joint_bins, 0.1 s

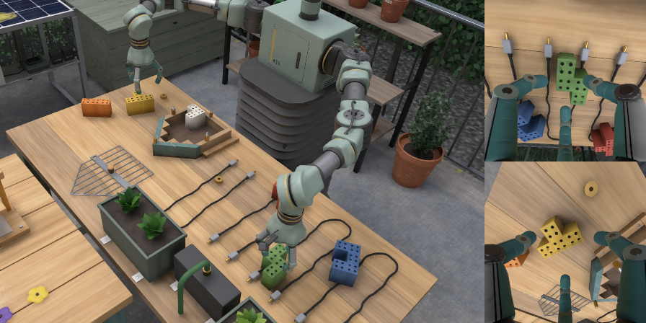R joints 92 64 -88 106 -125 114 83, 457 -368 120, 0 1 -100, -20 98 1, 92, tips 0 -54 147, 47 27 146, -47 27 147. L joints 96 42 -104 38 -112 105 -91, 612 485 106, 0 0 -100, 59 -81 0, 59, tips 0 38 147, 32 -18 147, -32 -18 147. Torso joints 286. Base. Camera 1223 887 1053, -55 -51 -67, -73 68 8

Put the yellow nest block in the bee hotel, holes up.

127 128 128 128 127 127 129 166 128 128 128 128 128 128 128 128 128 128 128 128 128 128 128 128 106 128 128 128 128 128 128 128 128 128 128 128 128 128
